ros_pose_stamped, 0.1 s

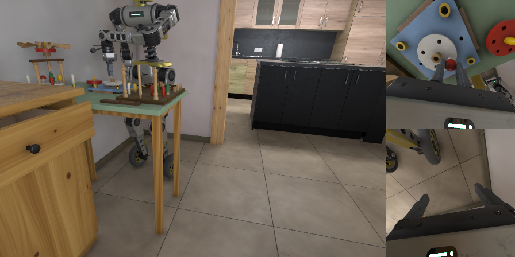R -143 -290 469, -7 5 -100, 6 -100 -5, 110. L 348 -15 870, -2 0 -100, -50 -87 1, 26. Base. Camera 1265 1021 1032, -83 -42 -36, -47 88 4
right_pose: {position: {x: -0.1429, y: -0.2897, z: 0.4693}, orientation: {x: -0.999, y: -0.030, z: 0.036, w: 0.024}}
right_gripper: {position: 0.1100}
left_pose: {position: {x: 0.3478, y: -0.0147, z: 0.8696}, orientation: {x: 0.966, y: -0.258, z: -0.011, w: 0.002}}
left_gripper: {position: 0.0257}
base: {forward: 0.0000, left: 0.0000, turn_left: 0.000}

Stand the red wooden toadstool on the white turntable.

right_pose: {position: {x: -0.1429, y: -0.2898, z: 0.4693}, orientation: {x: -0.999, y: -0.030, z: 0.036, w: 0.024}}
left_pose: {position: {x: 0.3478, y: -0.0147, z: 0.8666}, orientation: {x: 0.966, y: -0.259, z: -0.012, w: 0.001}}
left_gripper: {position: 0.0004}
